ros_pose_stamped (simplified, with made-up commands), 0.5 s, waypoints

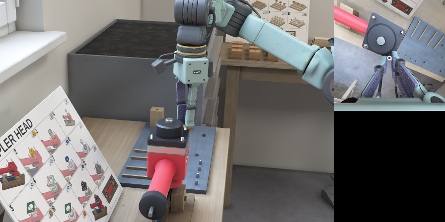R 661 130 208, 0 0 -100, 18 -98 0, 10. Base. Camera 843 1219 628, -11 -93 -34, -99 11 3
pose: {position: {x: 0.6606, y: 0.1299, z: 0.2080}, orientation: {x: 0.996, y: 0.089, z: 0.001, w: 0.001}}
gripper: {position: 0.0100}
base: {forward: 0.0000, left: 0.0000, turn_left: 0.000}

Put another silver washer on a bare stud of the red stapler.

pose: {position: {x: 0.6606, y: 0.1294, z: 0.1972}, orientation: {x: 0.996, y: 0.089, z: 0.001, w: 0.001}}
gripper: {position: 0.0055}
base: {forward: 0.0001, left: 0.0000, turn_left: 0.000}
